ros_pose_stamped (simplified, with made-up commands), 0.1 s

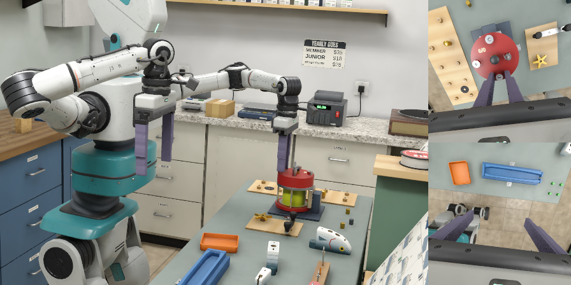R 320 -340 271, 0 0 -100, 0 -100 0, 128. L 505 246 142, 0 0 -100, -7 -100 0, 26. Base. Camera 877 -1585 654, -31 92 -23, 94 33 5
right_pose: {position: {x: 0.3200, y: -0.3399, z: 0.2713}, orientation: {x: 1.000, y: -0.001, z: 0.001, w: 0.002}}
right_gripper: {position: 0.1280}
left_pose: {position: {x: 0.5053, y: 0.2458, z: 0.1420}, orientation: {x: 0.999, y: -0.036, z: 0.000, w: 0.001}}
left_gripper: {position: 0.0264}
base: {forward: 0.0000, left: 0.0000, turn_left: 0.000}

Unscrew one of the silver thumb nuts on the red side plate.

right_pose: {position: {x: 0.3200, y: -0.3398, z: 0.2713}, orientation: {x: 1.000, y: -0.001, z: 0.001, w: 0.002}}
left_pose: {position: {x: 0.5053, y: 0.2458, z: 0.1420}, orientation: {x: 0.996, y: -0.084, z: 0.000, w: 0.001}}
left_gripper: {position: 0.0083}
base: {forward: 0.0001, left: 0.0000, turn_left: 0.000}
